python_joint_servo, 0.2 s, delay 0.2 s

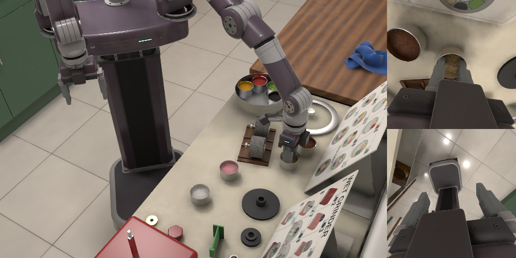R joints -14 21 5 136 0 18 14, 327 -123 256, 0 0 -100, 0 -100 0, 94. L joints 31 70 35 29 0 45 18, 499 455 43, 0 0 -100, 75 -66 0, 27. Torso joints 848. Camera 1374 62 1070, -72 8 -69, 17 98 -5
right.servo_j([-0.238, 0.361, 0.094, 2.375, 0.000, 0.312, 0.238])
right.gripper.move(0.094)
left.servo_j([0.546, 1.216, 0.615, 0.513, 0.001, 0.793, 0.306])
left.gripper.move(0.027)
torso.move(0.848)

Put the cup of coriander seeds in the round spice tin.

right.servo_j([-0.237, 0.360, 0.094, 2.375, 0.000, 0.312, 0.237])
left.servo_j([0.544, 1.136, 0.649, 0.557, -0.001, 0.796, 0.309])
left.gripper.move(0.029)
